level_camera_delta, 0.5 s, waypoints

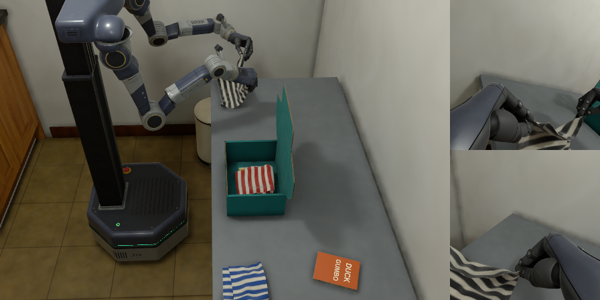R 88 1107 1560, 10 89 44, 98 -17 13, 0, tips 12 47 124, 23 49 125, 3 52 127, -12 49 120, -27 49 110. L 82 1116 1786, 3 39 -92, -98 21 5, 0, tips 14 -39 125, 21 -51 126, 4 -49 125, -13 -47 122, -28 -49 109. Base. Camera 2044, 0 69 72, 100 0 0

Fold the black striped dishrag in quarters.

R528519500500500500501t505516493i497489496m501492496r500500500l500500500 L529519501500500500500t503479492i499513494m500505497l500500500 B500500500
